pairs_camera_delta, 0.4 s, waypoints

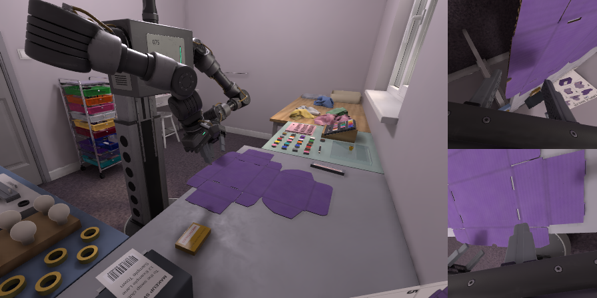R -53 34 719, 27 77 57, -44 63 -64, 0. L -31 15 984, 13 88 -47, 67 -42 -61, 62. Base. Camera 1197, 2 -92 -39

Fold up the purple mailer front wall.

R: position x=+0 y=+1 z=+1 rotation rx=+0.0 ry=+0.0 rz=+0.1 grip=+1 | L: position x=+10 y=+24 z=-6 rotation rx=-0.2 ry=-0.1 rz=+0.0 | base forward=+0 left=+0 turn_left=+0.1
